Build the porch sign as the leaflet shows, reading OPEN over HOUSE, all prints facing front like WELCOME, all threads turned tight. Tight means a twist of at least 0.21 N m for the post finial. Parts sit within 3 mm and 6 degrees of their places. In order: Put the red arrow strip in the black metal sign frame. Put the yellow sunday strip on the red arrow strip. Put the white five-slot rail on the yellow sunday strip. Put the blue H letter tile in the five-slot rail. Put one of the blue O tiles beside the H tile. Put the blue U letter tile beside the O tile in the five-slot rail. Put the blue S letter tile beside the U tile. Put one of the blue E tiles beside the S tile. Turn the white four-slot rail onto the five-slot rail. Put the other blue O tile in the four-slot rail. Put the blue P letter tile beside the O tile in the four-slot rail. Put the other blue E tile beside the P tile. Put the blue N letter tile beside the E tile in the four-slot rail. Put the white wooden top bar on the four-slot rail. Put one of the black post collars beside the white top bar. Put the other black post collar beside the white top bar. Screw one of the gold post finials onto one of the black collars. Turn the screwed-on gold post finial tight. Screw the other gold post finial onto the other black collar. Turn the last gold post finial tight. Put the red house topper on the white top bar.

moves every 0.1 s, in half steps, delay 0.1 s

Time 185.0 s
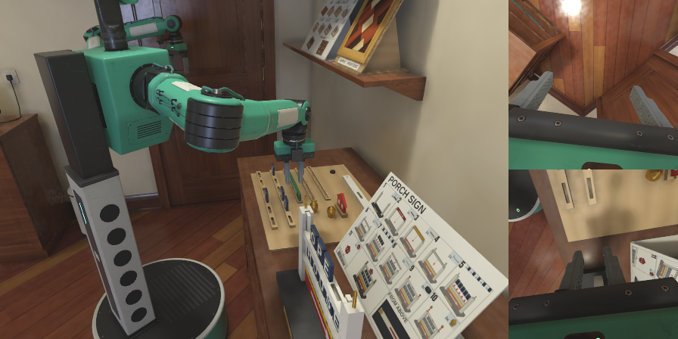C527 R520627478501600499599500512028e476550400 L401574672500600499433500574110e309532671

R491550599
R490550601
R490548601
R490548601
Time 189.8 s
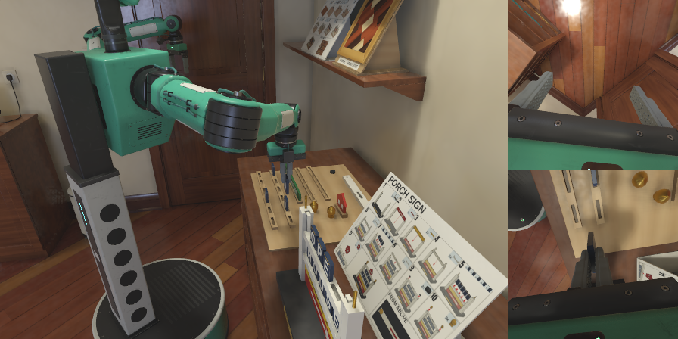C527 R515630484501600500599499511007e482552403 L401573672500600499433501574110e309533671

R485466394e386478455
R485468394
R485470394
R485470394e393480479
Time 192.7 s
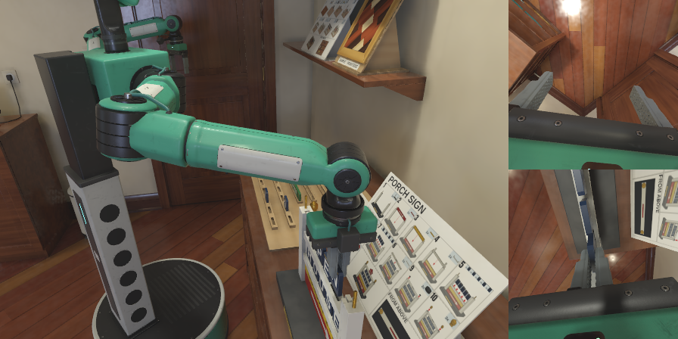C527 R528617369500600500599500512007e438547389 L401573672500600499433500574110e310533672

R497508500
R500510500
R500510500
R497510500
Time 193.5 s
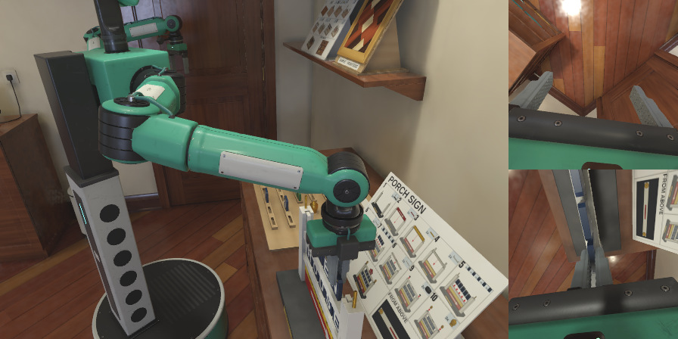C527 R528622370500600500599500512007e439549389 L401573672500600499433500574110e310533672

hold
hold
R497498500500500500515
hold
hold
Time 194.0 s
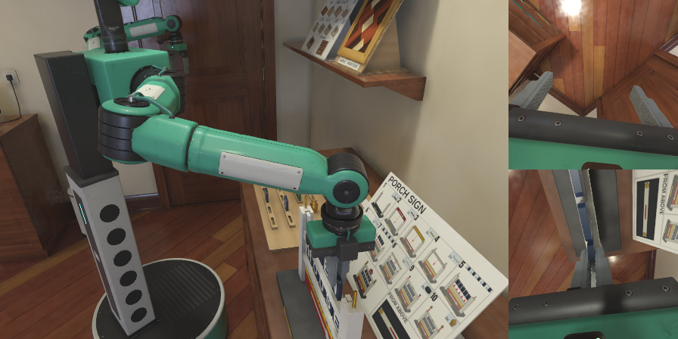C527 R528622370500600500599500512017e439549389 L401573672500600499433500574110e310533672

hold
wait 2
R499482499
R499464501e494496500
R499460510
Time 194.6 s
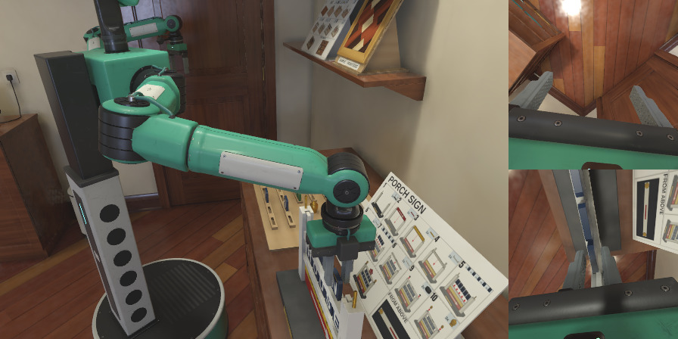C527 R528621370500600500599500512022e439548389 L401573672500600499433500574110e310533672

R499468521
R504472542
R509472566500502500530
R512470589
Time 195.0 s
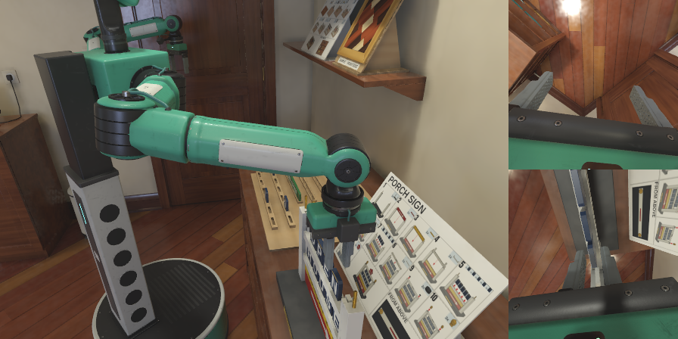C527 R529614374500600499599500512022e438546389 L401573672500600499433500574110e310533672

R515470600e510494501
R517474607
R520480607
R523486607
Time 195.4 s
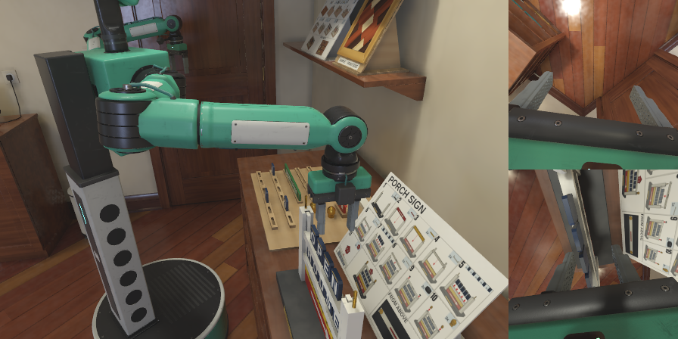C527 R532608395501600499599500511052e440544389 L401573672500600499433500574110e310532672

R525490607e547506506
R528498607501502501500
R530506605
R532518602
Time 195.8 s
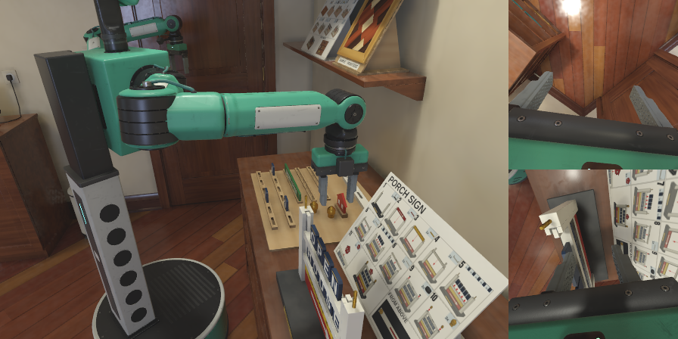C527 R538606417500600499599500510052e450544391 L401573672500600499433500574110e309532671

R537524601501500499500e571516518
R539530598e576522522
R539536595501502499500
R541542594
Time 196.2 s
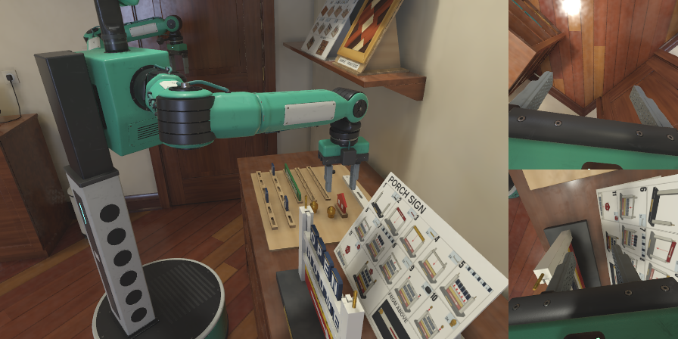C527 R546612439500600500600500510052e465546395 L401573672500600499433500574110e309533671

R541544591500502500500
R542546589
R542548587
R543548588
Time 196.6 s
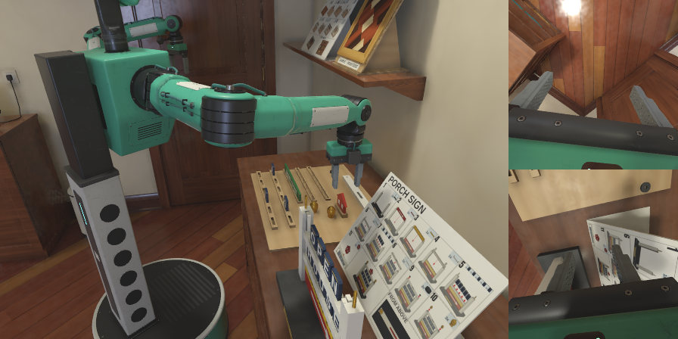C527 R555621459500600499600500508052e483550403 L401573672500600499433500574110e309533671

R543548588501502499500
R542550587
R542550587
R542550587
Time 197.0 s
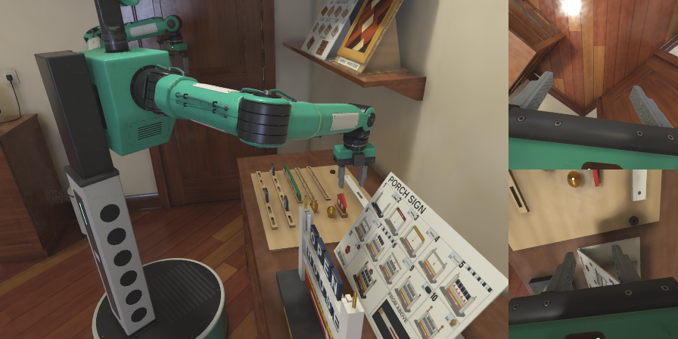C527 R565632477500600500600500508052e499556416 L401573672500600499433500574110e309533671

R543550588
R543548588499502499500e562532583
R542548587
R543546588
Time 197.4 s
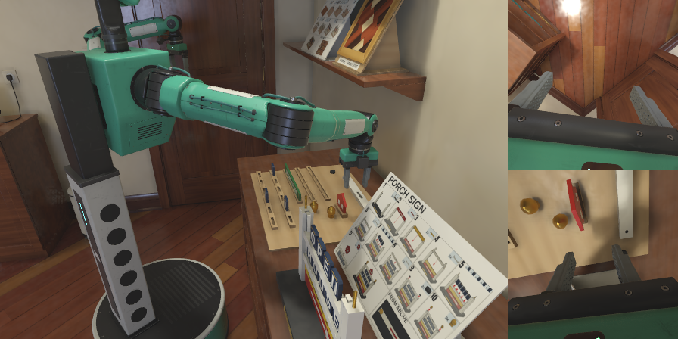C527 R574644496499600500600501507052e512564432 L401573672500600499433500574110e309533671

R540550588501500499500
R540548588
R539546584
R533538573
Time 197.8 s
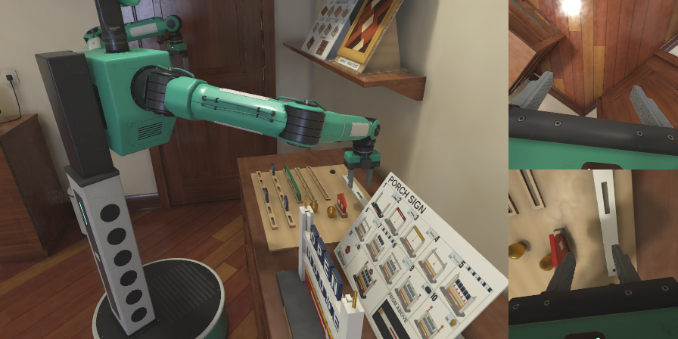C527 R583654515499600500600501507052e522571451 L401573672500600499433500574110e309533671

R526532557
R515526534
R506522514
R501512501
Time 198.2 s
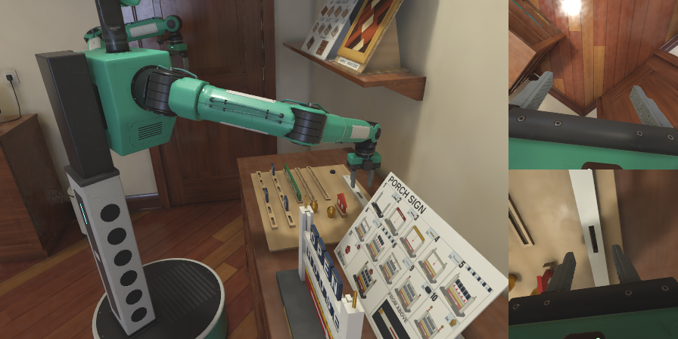C527 R589662528500600500600500507052e525577466 L401574673500600499433500574110e309533671

hold
hold
R497498500
R497502500
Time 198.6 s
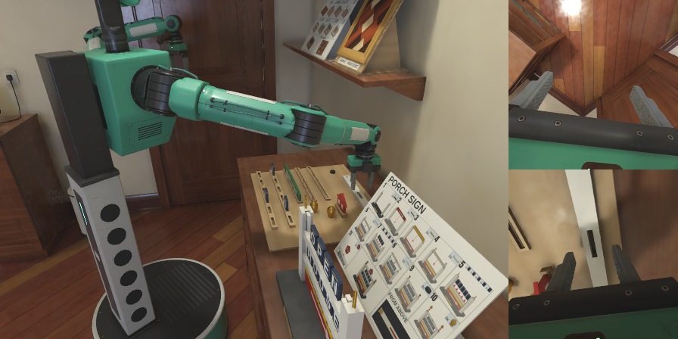C527 R589664528500600500600500507052e525578468 L401573672500600499433500574110e309533671

R497516500
R497530497
R497538497
R499538499
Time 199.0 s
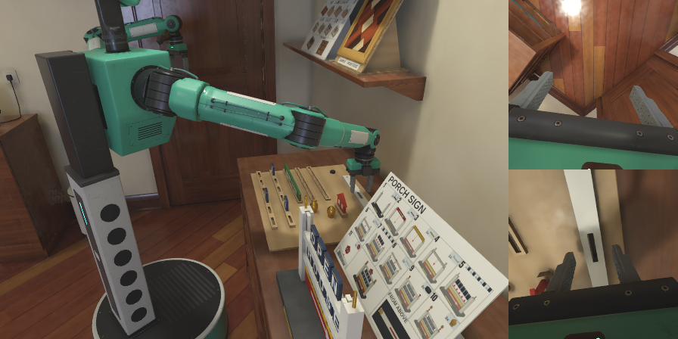C527 R589669528500600500600500507052e525580469 L401573672500600499433501574110e309533671

R499530501
R499520499
hold
hold
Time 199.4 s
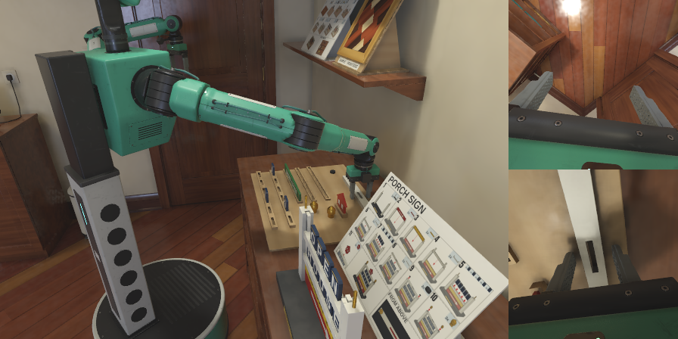C527 R589675528500600500600500507052e525583471 L401573673500600499433500574110e309533671

hold
R499498501500500500460
R499498501500500500460
R499498499500500500460
R499498499500500500471
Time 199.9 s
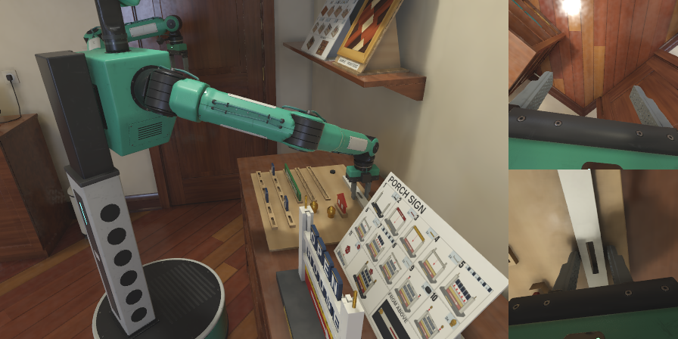C527 R589675528500600500600500507029e525583472 L401573672500600499433500574110e309533671

hold
hold
R499498499
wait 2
R497478497
R494458497
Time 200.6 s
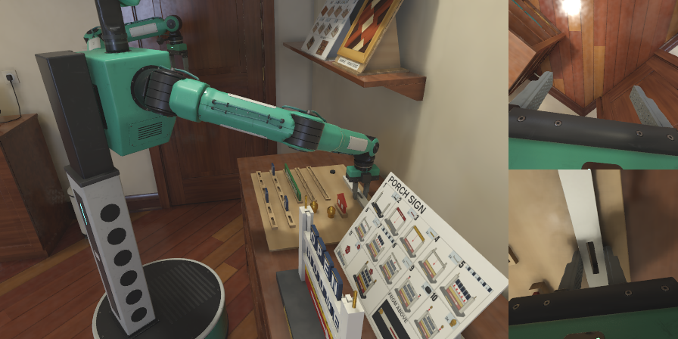C527 R589675528500600500600500507029e525583472 L401573673500600499433501574110e309533671

R483432489
R467416480
R450412466e488446423
R434420456
